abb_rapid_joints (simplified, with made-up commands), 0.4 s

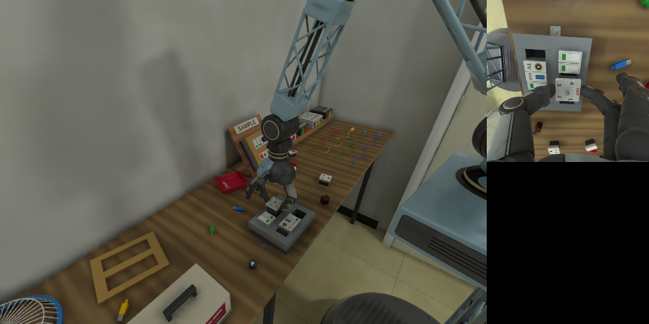R joints -39 36 -13 127 23 19 -4, 502 236 894, 0 0 -100, 98 20 0, 41, tips 0 -33 176, 30 96 176, 0 31 178, -30 95 176. Torso joints 572. Camera 87 687 1431, 67 -52 -53, -62 -79 -2
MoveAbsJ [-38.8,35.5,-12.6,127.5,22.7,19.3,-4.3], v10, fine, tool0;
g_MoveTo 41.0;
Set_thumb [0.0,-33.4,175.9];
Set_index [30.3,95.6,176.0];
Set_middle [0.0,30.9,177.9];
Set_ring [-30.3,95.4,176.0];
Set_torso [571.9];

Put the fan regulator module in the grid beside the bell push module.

MoveAbsJ [-38.3,35.7,-12.0,127.6,23.1,18.8,-4.6], v10, fine, tool0;
g_MoveTo 26.2;
Set_thumb [0.0,-28.4,174.9];
Set_index [30.3,100.9,173.4];
Set_middle [0.0,23.9,175.9];
Set_ring [-30.3,100.4,174.0];
